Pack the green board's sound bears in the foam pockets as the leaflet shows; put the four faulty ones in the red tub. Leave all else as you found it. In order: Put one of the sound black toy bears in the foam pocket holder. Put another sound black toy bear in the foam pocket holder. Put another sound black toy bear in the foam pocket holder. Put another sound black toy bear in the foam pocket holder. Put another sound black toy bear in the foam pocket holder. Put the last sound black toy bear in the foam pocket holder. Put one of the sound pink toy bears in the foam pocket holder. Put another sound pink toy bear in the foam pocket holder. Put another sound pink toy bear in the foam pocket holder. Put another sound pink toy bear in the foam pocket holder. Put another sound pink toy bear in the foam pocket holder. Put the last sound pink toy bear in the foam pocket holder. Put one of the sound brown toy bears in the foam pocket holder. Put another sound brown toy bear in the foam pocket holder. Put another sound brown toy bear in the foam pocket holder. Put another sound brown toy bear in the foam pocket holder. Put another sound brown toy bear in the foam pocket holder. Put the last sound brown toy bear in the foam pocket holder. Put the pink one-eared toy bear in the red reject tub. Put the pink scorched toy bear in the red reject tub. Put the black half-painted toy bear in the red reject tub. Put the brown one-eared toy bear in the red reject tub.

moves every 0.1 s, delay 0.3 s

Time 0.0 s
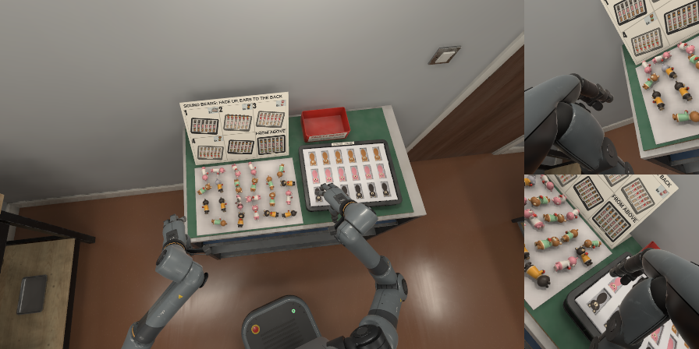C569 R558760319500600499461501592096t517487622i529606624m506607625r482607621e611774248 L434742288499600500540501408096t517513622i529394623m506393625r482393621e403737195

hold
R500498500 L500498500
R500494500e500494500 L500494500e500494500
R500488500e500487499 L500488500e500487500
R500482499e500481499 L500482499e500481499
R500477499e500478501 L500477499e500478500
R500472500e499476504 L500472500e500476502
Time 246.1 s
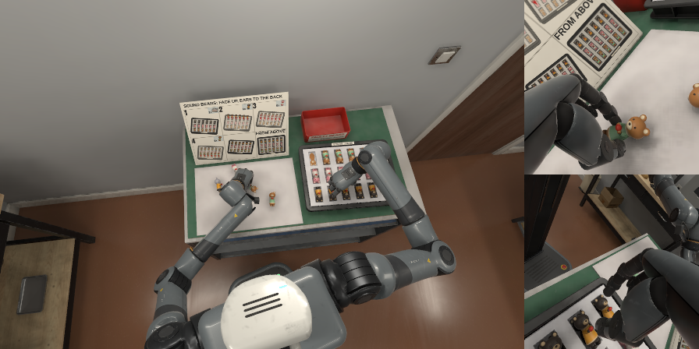C569 R572765335500600500412500453016t517524623i526569625m506544575r487540567e618713267 L481791350500600500477500403007t516471623i525438625m506455563r486457556e427742250

L501501500t500501500i500499500
L500501500t500502500i500498500
Lt500502500i500498500
Lt501506500i501493500m500501502r500501502
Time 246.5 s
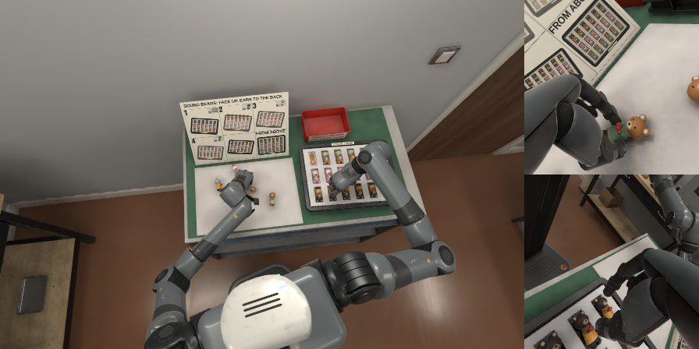C569 R572765335500600500412500453016t517524623i526569625m506544575r487540567e618713267 L481793350500600500477500403010t516472623i525437625m506455563r486457556e427743250

Li501493500m500501505r500501505
Lm500500506r500501505
L500498500m500500506r500501505
L500489500m500500506r500501505
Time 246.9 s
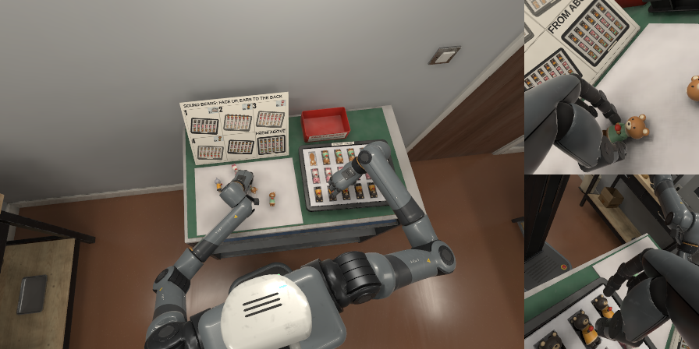C569 R572765336500600500412500453016t517524623i526569625m506544575r487540567e618713267 L481793350500600500477500403016t517476623i525432625m506455564r486458557e427743250

L499476500t500500501m500501505r500501505
L496459498
R498500500 L489448493
R491500501 L473455482
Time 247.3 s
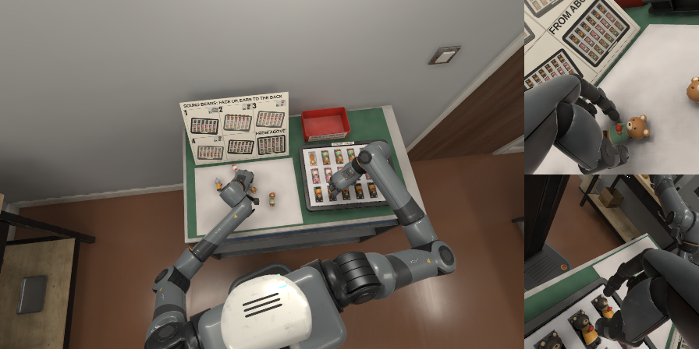C569 R572765336500600500412500453016t517524623i526569625m506544575r487540567e618713267 L481790350500600500477500403020t517479623i526429625m506456573r487459564e426742250

R481501503 L457469472
R465501507500499500500 L447480465
R452502510500497500500 L443486463
R444503512500496500500 L443489463499499500500e463489454
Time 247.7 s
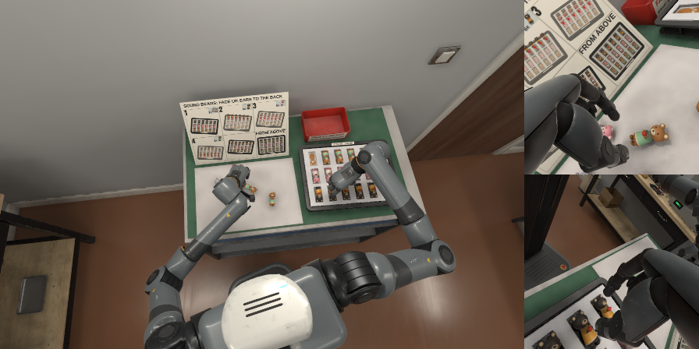C569 R570765336500600500412500453016t517524623i526569625m506544575r487540567e617714269 L474772345500600500477500403019t517478624i526429625m506457575r487459566e416740245

R442504513500495500500 L444489463
R441505513501494501500 L445489463
R441506513501494501500 L445489462
R441508513501495500500 L445490460499499500500
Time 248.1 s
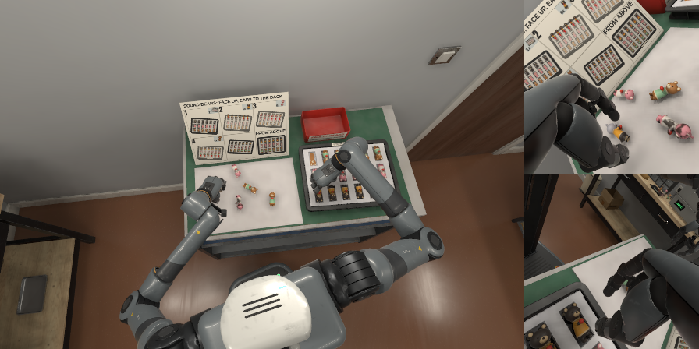C569 R549767341500600499414500449016t517524623i526569625m506544575r487540567e610718283 L450765329500600501478501403019t517478624i526429625m506457575r487459567e401736225

R441509512501495500500 L446491459
R441511512500494501500 L447492458
R442513513500494501500 L447493457e494463445
R442514513501495501500 L448494456e501464447
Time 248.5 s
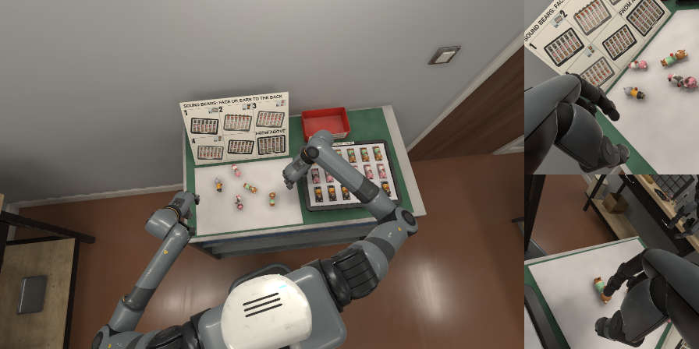C569 R524770346501600499419500442016t517524623i526569625m506544575r487540567e595725298 L427760313500600500479500402019t517478624i526429625m506457575r487459567e391725202

R443514512501495501500 L450494456499499500500e507468452
R448514511501496501500 L450495454e513473455
R455512510501498500500 L451496454e519484460
R468509507501499500500 L454497456e521493467
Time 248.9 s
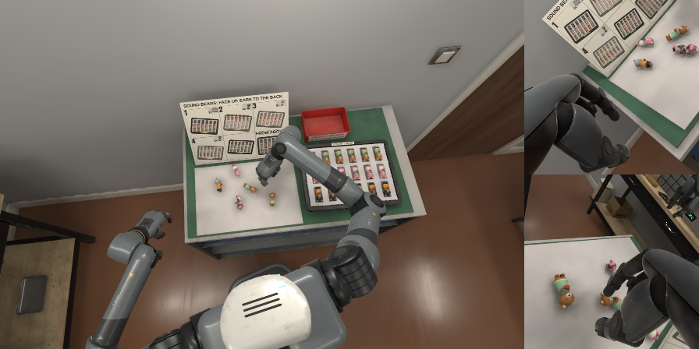C569 R499775352500600499424499435016t517524623i526569625m506544575r487540567e574728310 L405757294500600500478500402019t517478624i526429625m506457575r487459567e391710179

R480506504 L459497460e519496474
R491503502 L470498470e513497483
L481499480e508499490
R500501500 L490500490e504500495
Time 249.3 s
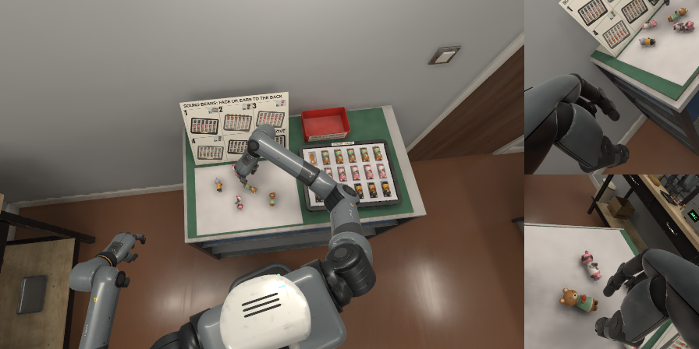C569 R482780356501600499426500432016t517524623i526569625m506544575r487540567e560728315 L385756276501600500479500402019t517478624i526429625m506457575r487459567e399706165

L496500497500499500500e501499498
Le500499499
hold
R501500498
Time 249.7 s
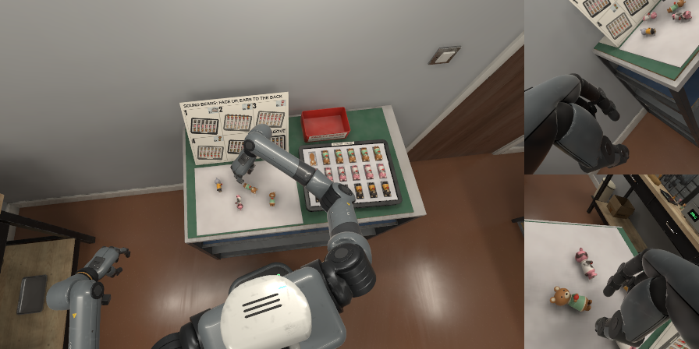C569 R481780356500600500426500433016t517524623i526569625m506544575r487540567e559728315 L378755268500600500479500402019t517478624i526429625m506457575r487459567e402705162

R503505491
R506510485500499500500
R506515483500498500500
R505517485
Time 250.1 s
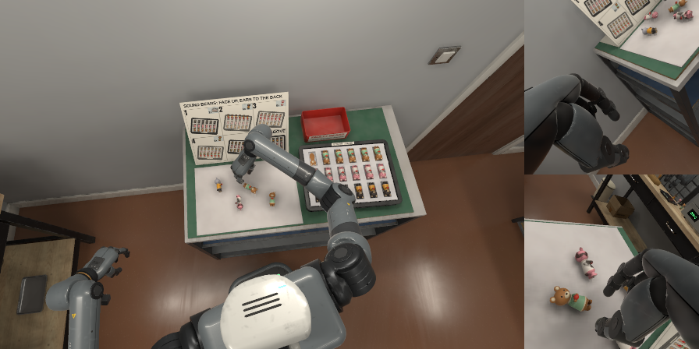C569 R481781355500600500426500433016t517524623i526569625m506544575r487540567e560729314 L377755269501600500480500402019t517478624i526429625m506457575r487459567e401705162

R503519491
R501519497t500504500i500499500
R500517500t500506500i500496500
R500511500
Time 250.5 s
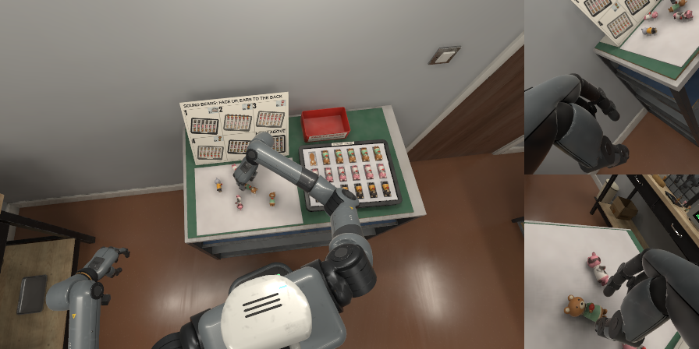C569 R483787349500600500427500431016t517524623i526569625m506544575r487540567e563732310 L378755268500600500480500402019t517478624i526429625m506457575r487459567e401705162

R500505500t500504500i500496500
Rt500504500i500496500 L500500499
Rt500504500i500496500
Rt500500499i500499500
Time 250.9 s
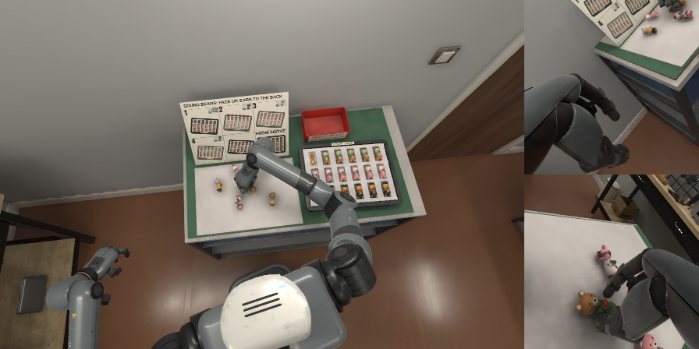C569 R483793349500600500427500431009t517529624i525566625m506544575r487540567e562733309 L377755269500600500480500402019t517478624i526429625m506457575r487459567e401705162

Rt501504499i500497499m500500499r500500499
Rt501508498i499493498m500500497r500500497
R500498500t501510497i499491497
R500489500m500500497r500500497
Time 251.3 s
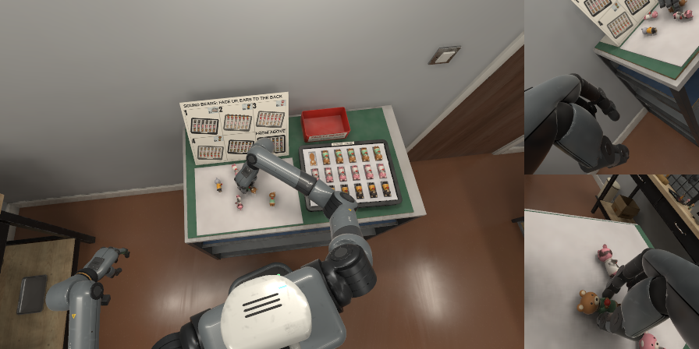C569 R483794348500600500427500431008t517530623i525564625m506544575r487540567e562733309 L377755268500600500480500402019t517478624i526429625m506457575r487459567e402705162

R502478501t501509498i499490497m500500497r500500497
R511465505500502500500t502509498m500500497r500500497
R521458509500505500500m500500497r500500497
R532470514500511500500
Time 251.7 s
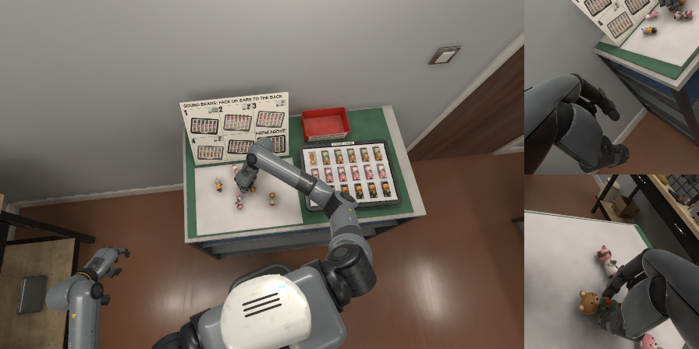C569 R483791349500600500427500431005t516532623i525563624m506544571r487540563e564732310 L377755268500600500480500402019t517478624i526429625m506457575r487459567e402705162

R541487518499516500500m500500497r500501497
R543496520499518500500
R541498520499519500500m500500497r500501498
R539499519500519500500
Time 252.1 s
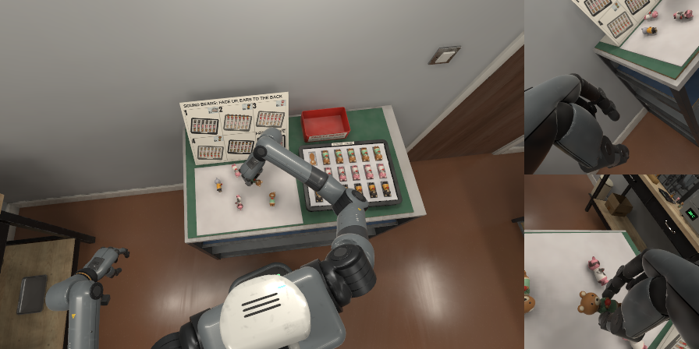C569 R493777353500600501420500440005t516532623i525563624m506544568r487540560e575729308 L377755268501600500480500402019t517478624i526429625m506457575r487459567e402705162

R539499518500518500500
R539499518500518500500m500501499r500501499
R539499518500519500500
R539499518500519500500
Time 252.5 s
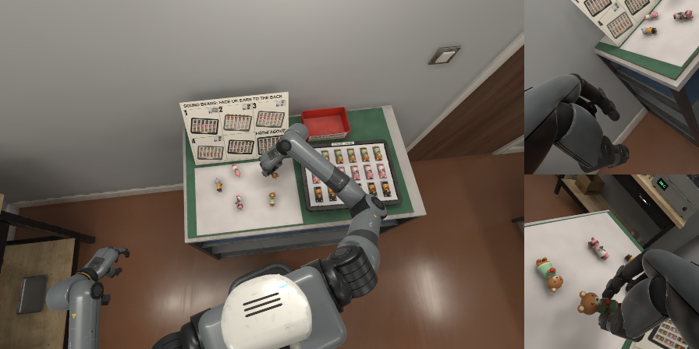C569 R511776362500600500406500465005t516532623i525563624m506544565r487541557e587728303 L377755268501600500480500402019t517478624i526429625m506457575r487459567e402705162

R539499518500518500500
R539499518500518500500
R540499519500518499500
R543501520500515499500
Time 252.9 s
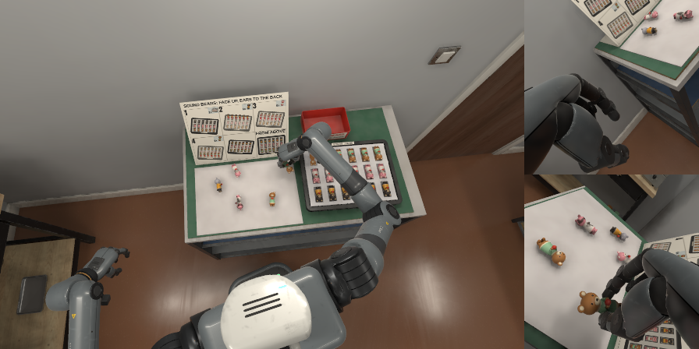C569 R528775369499600500400499492006t516532623i525563624m506545564r486542556e595726297 L377755268500600500480500402019t517478624i526429625m506457575r487459567e402705162

R543504520500512500500
R533508515500507500500
R520509510
R509506505
